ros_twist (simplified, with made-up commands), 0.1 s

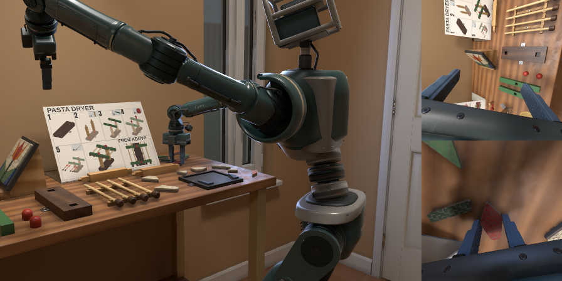R 634 -194 21, -1 -1 -100, -99 -12 1, 38. L 539 510 407, 54 -39 -75, -64 39 -66, 110. Base. Camera -357 1195 405, 50 -85 -17, -86 -51 0

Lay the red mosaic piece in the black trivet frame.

right_twist: {linear: {x: 0.000, y: 0.000, z: 0.035}, angular: {x: 0.00, y: 0.00, z: 0.00}}
right_gripper: {position: 0.030}
left_twist: {linear: {x: -0.014, y: -0.044, z: -0.039}, angular: {x: 0.05, y: 0.08, z: -0.09}}
left_gripper: {position: 0.070}
cmd_vel: {linear: {x: 0.000, y: 0.000}, angular: {z: 0.00}}
